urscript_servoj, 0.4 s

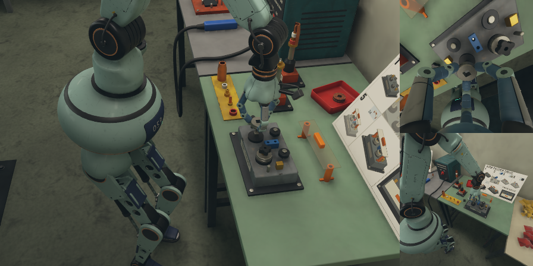R joints 8 15 118 2 39 117, 402 -61 112, 1 0 -100, -59 -81 0, 34, tips 0 -25 146, 22 13 146, -21 13 146. Torso joints 287. Base. Camera 505 -887 828, -23 70 -68, 95 31 0
servoj([0.1464, 0.2631, 2.0617, 0.0262, 0.6860, 2.0350])
rq_move(194)
set_thumb([0.000, -0.025, 0.146])
set_index([0.022, 0.013, 0.146])
set_middle([-0.021, 0.013, 0.146])
set_torso([0.287])
set_base([0.000, 0.000, 0.0000])

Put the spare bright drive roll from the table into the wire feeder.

servoj([0.1478, 0.2786, 2.0614, 0.0191, 0.6768, 2.0432])
rq_move(220)
set_thumb([0.000, -0.013, 0.141])
set_index([0.007, 0.004, 0.139])
set_middle([-0.007, 0.006, 0.140])
